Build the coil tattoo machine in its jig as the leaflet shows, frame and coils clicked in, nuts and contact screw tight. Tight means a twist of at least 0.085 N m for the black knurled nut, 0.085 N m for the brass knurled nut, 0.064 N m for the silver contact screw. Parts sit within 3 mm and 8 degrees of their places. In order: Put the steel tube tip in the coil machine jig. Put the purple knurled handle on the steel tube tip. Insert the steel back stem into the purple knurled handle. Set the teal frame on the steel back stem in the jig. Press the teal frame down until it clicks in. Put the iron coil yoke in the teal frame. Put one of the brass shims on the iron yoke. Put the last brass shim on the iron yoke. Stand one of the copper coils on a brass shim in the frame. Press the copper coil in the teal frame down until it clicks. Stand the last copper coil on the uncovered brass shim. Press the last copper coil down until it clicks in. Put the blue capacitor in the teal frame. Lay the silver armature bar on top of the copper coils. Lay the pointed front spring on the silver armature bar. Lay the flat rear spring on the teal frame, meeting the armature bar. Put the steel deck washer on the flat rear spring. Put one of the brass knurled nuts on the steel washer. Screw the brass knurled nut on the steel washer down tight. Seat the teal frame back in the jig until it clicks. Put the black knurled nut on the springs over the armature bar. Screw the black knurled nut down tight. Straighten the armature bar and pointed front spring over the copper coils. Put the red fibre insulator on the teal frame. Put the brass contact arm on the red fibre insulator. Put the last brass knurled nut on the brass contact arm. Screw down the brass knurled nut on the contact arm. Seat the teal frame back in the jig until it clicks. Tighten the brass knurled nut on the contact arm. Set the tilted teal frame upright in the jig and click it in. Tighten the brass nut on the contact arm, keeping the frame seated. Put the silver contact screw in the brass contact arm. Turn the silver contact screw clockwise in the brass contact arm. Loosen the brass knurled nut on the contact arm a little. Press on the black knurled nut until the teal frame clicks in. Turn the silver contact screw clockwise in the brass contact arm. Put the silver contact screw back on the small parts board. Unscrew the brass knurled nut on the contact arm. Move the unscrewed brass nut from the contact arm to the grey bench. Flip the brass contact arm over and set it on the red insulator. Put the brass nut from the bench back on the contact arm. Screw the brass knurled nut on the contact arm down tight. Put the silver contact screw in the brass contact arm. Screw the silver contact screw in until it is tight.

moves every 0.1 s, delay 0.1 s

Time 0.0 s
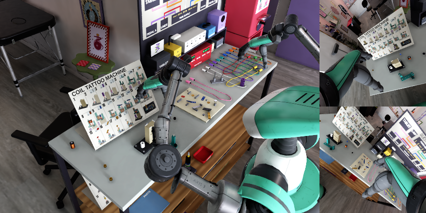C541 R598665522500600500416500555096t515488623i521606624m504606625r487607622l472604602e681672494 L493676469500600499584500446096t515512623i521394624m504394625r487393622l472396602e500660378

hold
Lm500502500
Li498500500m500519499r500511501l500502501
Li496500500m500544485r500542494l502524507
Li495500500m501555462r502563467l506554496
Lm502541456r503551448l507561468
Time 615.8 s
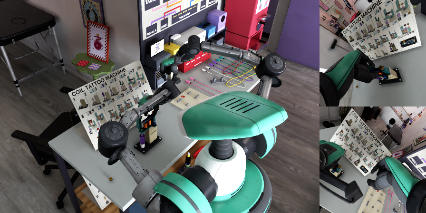C541 R507688520500600499415501553010t515529624i515565626m506543574r490540566l479539560e611659501 L484716491496600501589504455006t515468624i515438626m507456575r490460566l479461560e460669410

Lt500499499i501505498
Lt501494498i502509497m500500498r500500498l500500498
Lt501491497i502510496m500500497r500500497l501500497
L501499500m500500497r500500497
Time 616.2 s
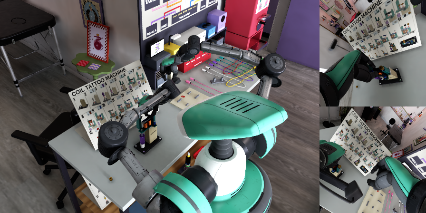C541 R507688520500600499415501553010t515529624i515565626m506543574r490540566l479539560e611659501 L484716492496600501589504455003t515467624i516441626m507456574r490460566l479461559e460669410

L501499500i501509497m500500497r500500497l501499497
Lm500500497r500500497
Lt501494498i500507498m500500497r500500497l500500498
Lt501496499i500505499m500500497r500499497l500500498
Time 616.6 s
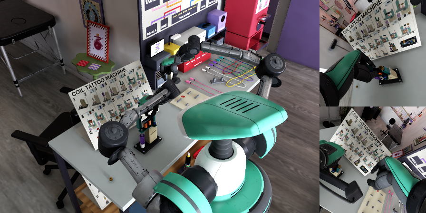C541 R507688520500600499415501553010t515529624i515565626m506543574r490540566l479539560e611659501 L484716492496600501589504455002t515466624i516442626m507456570r490460561l479460555e460669410

Lm500500497
Lm500500499r500499499l500499500
Lr500499501
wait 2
L501499500
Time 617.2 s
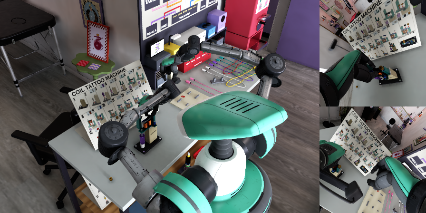C541 R507688520500600499415501553010t515529624i515565626m506543574r490540566l479539560e611659501 L484716492496600501589504455003t515466624i516441626m507456567r490459560l479459554e460669410

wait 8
L500499500
hold
hold
hold
hold
Lt502492498i502509497
Lt502487496i502514495m500500499r499500498l500500499
L500499500m500500497l500500498
Lt502487496r500499497l500499498
Lm500500497l500499498
Lr500499498
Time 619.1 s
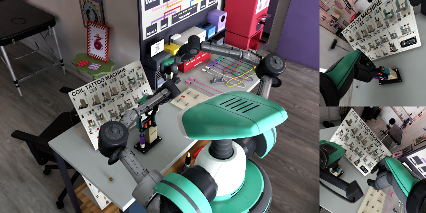C541 R507688520500600499415501553010t515529624i515565626m506543574r490540566l479539560e611659501 L484716492496600501589504455002t515466624i516442626m507456565r490458558l478459552e460669410

hold
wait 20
L500499500500502500500
L500499500500504500500
L500499499500506500500
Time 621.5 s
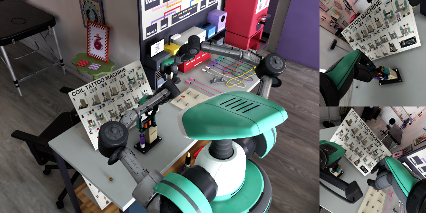C541 R507688520500600499415501553010t515529624i515565626m506543574r490540566l479539560e611659501 L484716492496600501588504454002t516466624i516442626m507456563r490458556l478458551e460669410

L500499499501507500500
L500499499501508500500
L500499499500507500500
hold
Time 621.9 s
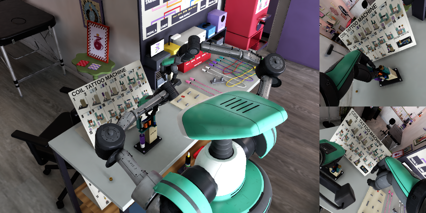C541 R507688520500600499415501553010t515529624i515565626m506543574r490540566l479539560e611659501 L484716492496600502583505445002t516466624i516442626m507456563r490458556l478458551e458669408

hold
hold
L500499500500502500500
L500499500500505500500
L500499500500507500500
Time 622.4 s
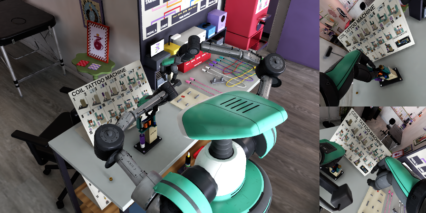C541 R507688520500600499415501553010t515529624i515565626m506543574r490540566l479539560e611659501 L484716492496600502581504442002t516466624i516442626m507456563r490458556l478458551e456670406

L500499500500507500500
L500499500500507500500
L500499500500506500500t500486495i502514495m500499499r500499499l500500499
L500499500500504500500t500485495
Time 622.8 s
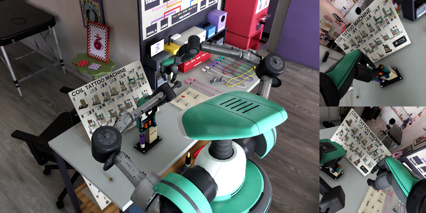C541 R507688520500600499415501553010t515529624i515565626m506543574r490540566l479539560e611659501 L484716492496600502576504435002t516466624i516442626m507456563r490458556l478458551e455670405

Li503515495
Lt500484495i503516494
hold
Lt500483494
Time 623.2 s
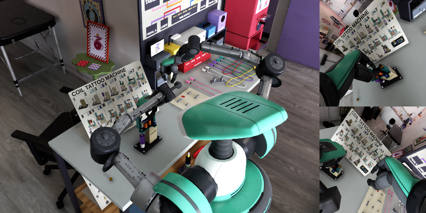C541 R507688520500600499415501553010t515529624i515565626m506543574r490540566l479539560e611659501 L484716492496600502574504433002t516466624i516443626m507455563r490457556l478458551e454670404

L500499500500502500500t500482494i503517493e499497498
L500499500500504500500t500482493i503518493e497497495
L500499499500506500500t500481493
L500499499500507500500t500480493i502518492
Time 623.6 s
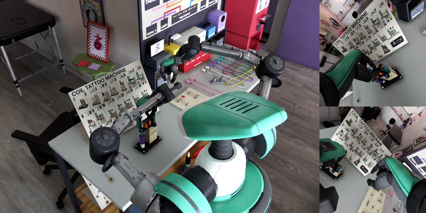C541 R507688520500600499415501553010t515529624i515565626m506543574r490540566l479539560e611659501 L484716492496600502571504430002t516466624i517443626m507455563r490457556l478458551e454670404

L500500500500507500500t501478491i503521490
L500499500501507500500t501476490i503524489
L500499499501505500500t501475490i505524489
Li505525489
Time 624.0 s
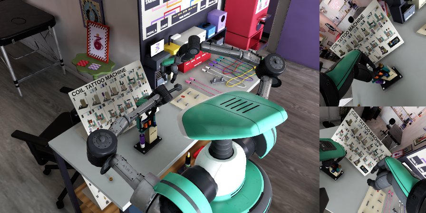C541 R507688520500600499415501553010t515529624i515565626m506543574r490540566l479539560e611659501 L484716492496600503564505423001t517465624i516443626m507455563r490457556l478458551e452670401

Lt501474489i505525488
L500499500t500473488i505527487
hold
hold
L500499500500503500500
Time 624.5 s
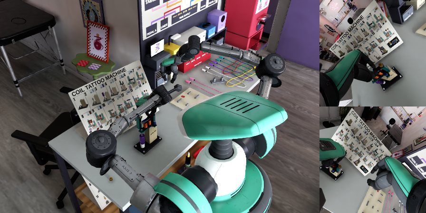C541 R507688520500600499415501553010t515529624i515565626m506543574r490540566l479539560e611659501 L484716492497600503564505423001t517465624i516443626m507455563r490457556l478458551e452670401

L500499500500505500500
L499499500500507500500
L500499500500507500500
L500499500500507500500
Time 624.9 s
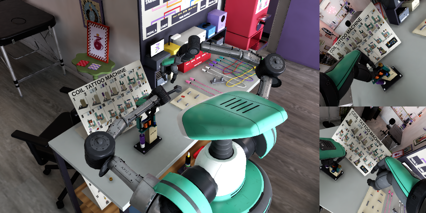C541 R507688520500600499415501553010t515529624i515565626m506543574r490540566l479539560e611659501 L484716492497600503558505419001t517465624i516443626m507455563r490457556l478458551e451671400

L500499500500506500500
L499499500500504499500
hold
L500499500500501500500
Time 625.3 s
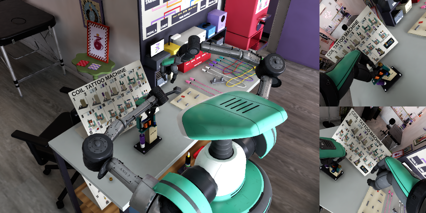C541 R507688520500600499415501553010t515529624i515565626m506543574r490540566l479539560e611659501 L484716492498600503552504415001t517465624i516443626m507455563r490457556l478458551e449672398

hold
hold
L500499500500502500500
L500499500500505500500
L500499500500507500500
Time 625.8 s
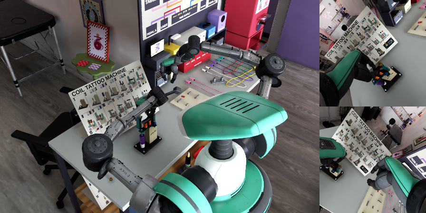C541 R507688520500600499415501553010t515529624i515565626m506543574r490540566l479539560e611659501 L484716492497600503551504414001t517465624i516443626m507455563r490457556l478458551e449672398

L500499499500507500500
L500499499500507500500
L500499500500506500500
L500499500500504500500
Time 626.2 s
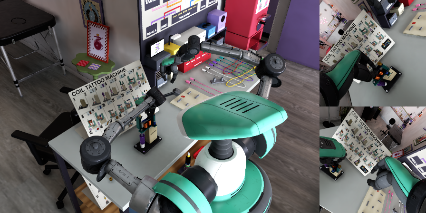C541 R507688520500600499415501553010t515529624i515565626m506543574r490540566l479539560e611659501 L484716491497600503543504410001t517465624i516442626m507455563r490457556l478458551e448673396

hold
hold
L500499500500503500500
L500499499500505500500e498498496
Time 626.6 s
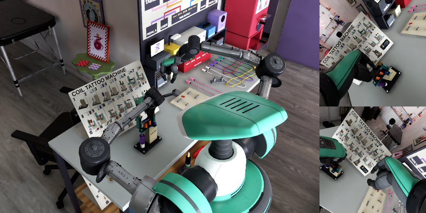C541 R507688520500600499415501553010t515529624i515565626m506543574r490540566l479539560e611659501 L484716492498600504540504408001t517465624i516442626m507455563r490457556l478458551e447673396

L500499499500507500500
L500499500500507500500
L500499499500507500500
L500499499500507500500
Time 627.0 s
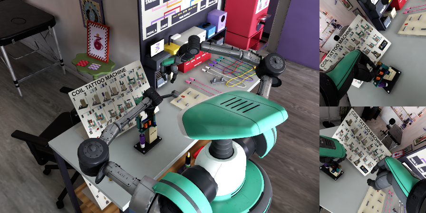C541 R507688520500600499415501553010t515529624i515565626m506543574r490540566l479539560e611658501 L484716492498600504532504406001t517464624i516442626m507455563r490457556l478458551e447673395

hold
hold
hold
hold
L500499500500503500500
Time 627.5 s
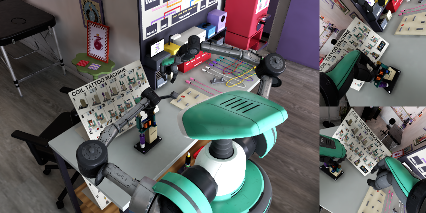C541 R507688520500600499415501553010t515529624i515565626m506543574r490540566l479539560e611658501 L484716491498600504527504404001t517464624i516442626m507455563r490457556l478458551e446674394

L500499500500505500500
L500499500500507500500t499474488i505528486
L500499500500507500500
L500499500500507499500
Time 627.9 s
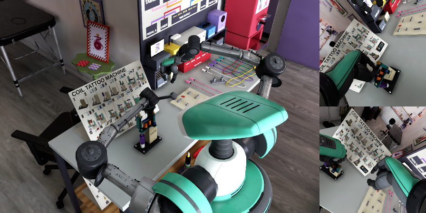C541 R507688520500600499415501553010t515529624i515565626m506543574r490540566l479539560e611658501 L484716492498600504521504402001t517464624i516442626m507455563r490457556l478458551e445675393

L499499500500506500500
L500499500500504500500
hold
hold
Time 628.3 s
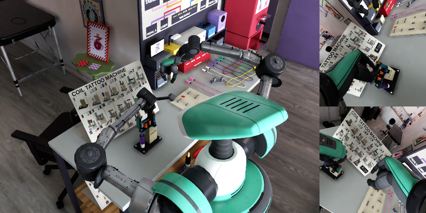C541 R507688520500600499415501553010t515529624i515565626m506543574r490540566l479539560e611658501 L484716492498600504514504401001t517465624i516442626m507455563r490457556l478458551e445676392

L499499499500503500500
L500499499500505500500
L500499500500507500500t497474488
L500499500500507500500
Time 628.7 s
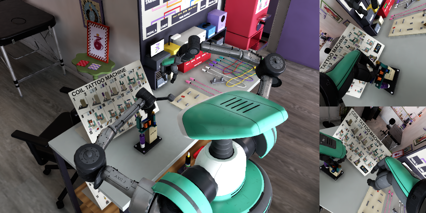C541 R507688520500600499415501553010t515529624i515565626m506543574r490540566l479539560e611658501 L484716492499600504509504400001t517464624i516442626m507455563r490457556l478458551e444677392

L499499499500507500500
L499499499500507500500
hold
hold
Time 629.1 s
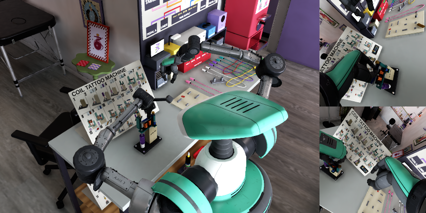C541 R507688520500600499415501553010t515529624i515565626m506543574r490540566l479539560e611658501 L484717492499600504500504400001t517464624i516442626m507455563r490457556l478458551e444678391

hold
L500499500500503500500
L500499500500505500500
L500498499500507500500
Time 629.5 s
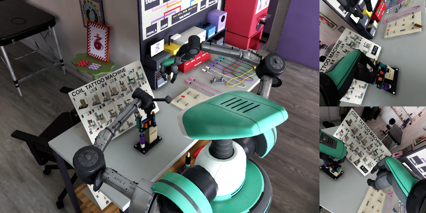C541 R507688520500600499415501553010t515529624i515565626m506543574r490540566l479539560e611658501 L484717492499600504497504400001t517465624i516442626m507455563r490457556l478458551e444678391

L500499499500507500500e499499498
L500499500500507500500
L500498499500507500500
hold
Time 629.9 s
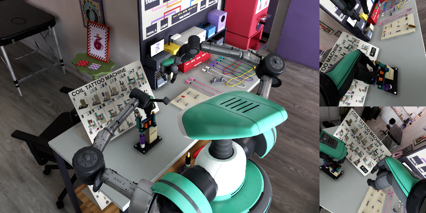C541 R507688520500600499415501553010t515529624i515565626m506543574r490540566l479539560e611659501 L485716492500600504486504401001t516464624i516443626m507455563r490457556l478458551e443679390

L497499500
L497499500
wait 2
L499500500
hold
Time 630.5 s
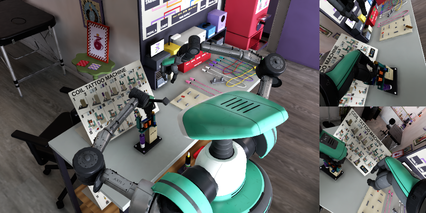C541 R507688520500600499415501553010t515529624i515565626m506543574r490540566l479539560e611659501 L485716492500600504485504401000t515464624i516443625m507455563r490457556l478458551e443679390

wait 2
Lt500476490i505525488
Lt499489497i502512496
Lt500501500i500499500
Li500499500
Lt500501500i500498500
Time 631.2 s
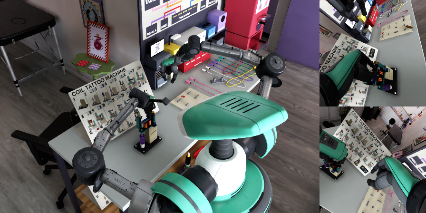C541 R507688520500600499415501553010t515529624i515565626m506543574r490540566l479539560e611659501 L485716492500600504485504401003t515466624i516442626m507455563r490457556l478458551e443679390

Lt499501499
Lt499503499i499497499
Lt499504500i499495500m500502504r500502504l501502504
Li499495500m500501504l500501503
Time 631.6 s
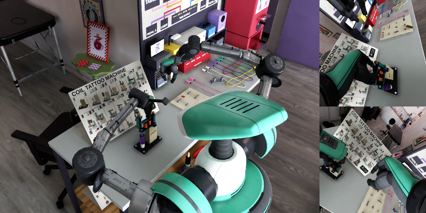C541 R507688520500600499415501553010t515529624i515565626m506543574r490540566l479539560e611659501 L485716492500600504485504401007t515468623i515439625m507455563r490457556l478458551e443679390

Lt500501501i500498500m500500506r500502507l501502506
Lm500500503r500500504l500501503
Lm500502505r500500504
Lm499502504r500500502l500500502
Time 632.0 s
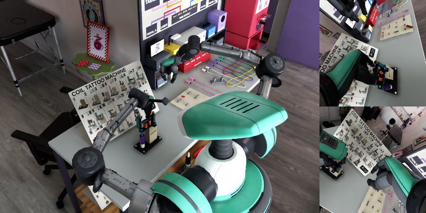C541 R507688520500600499415501553010t515529624i515565626m506543574r490540566l479539560e611659501 L485717492500600504485504401010t514470624i515436625m507456569r490459563l478461556e443679390

Lr500500502l501500502
Lm500500502r500500502
Lm500499502l501500502
Lr500501501
hold
Lm500499501
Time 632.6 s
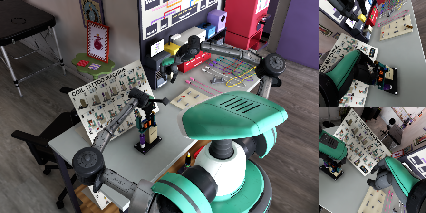C541 R507688520500600499415501553010t515529624i515565626m506543574r490540566l479539560e611659501 L485717492500600504485504401009t515470624i515436625m506457573r490459566l479461559e443679390

hold
hold
hold
hold
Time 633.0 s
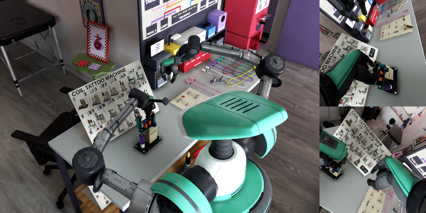C541 R507688520500600499415501553010t515529624i515565626m506543574r490540566l479539560e611659501 L485717492500600504485504401009t515470624i515436625m506456574r490460566l479461560e443679390

hold
hold
hold
hold
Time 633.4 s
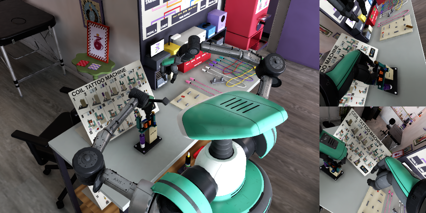C541 R507688520500600499415501553010t515529624i515565626m506543574r490540566l479539560e611659501 L485717492500600504485504401009t515470624i515436625m506456574r490460566l479461560e443679390

hold
hold
hold
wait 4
L500499500500496500500t501497500i500502500
